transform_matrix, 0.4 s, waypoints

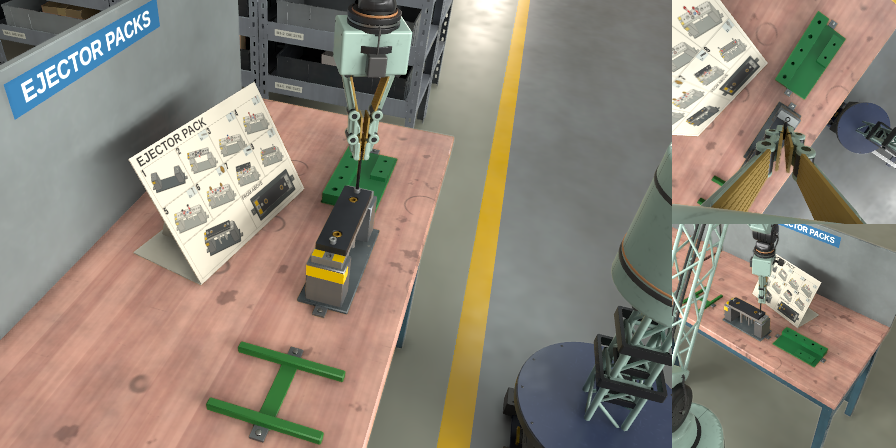R 220 -740 230, 1 0 -100, -42 91 0, 4. Camera 1184 -546 821, -76 -18 -63, -28 96 6
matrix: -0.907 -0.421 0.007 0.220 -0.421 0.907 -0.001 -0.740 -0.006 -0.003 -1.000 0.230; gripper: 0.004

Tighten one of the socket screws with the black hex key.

matrix: -0.991 -0.134 -0.005 0.219 -0.134 0.991 0.001 -0.737 0.005 0.002 -1.000 0.230; gripper: 0.000
